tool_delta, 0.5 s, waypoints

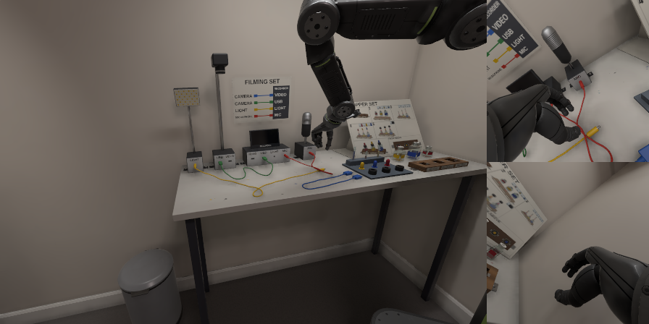R 1007 199 743, 27 69 67, 11 -71 69, 30, tips 12 18 104, 20 61 105, 5 61 105, -8 33 56, -18 33 50. L 322 231 812, 9 99 5, 40 1 -92, 27, tips 13 -20 104, 20 -59 105, 5 -59 105, -8 -34 56, -18 -33 50. Base. Camera 1164, -1 33 94, 100 4 0

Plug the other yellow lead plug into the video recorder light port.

R504501500500500500500t500500500i500500500m500500500r500500500l500500500 L497497502500501500501t500501500i500499501m500500500r500500500l500500500 B500501500
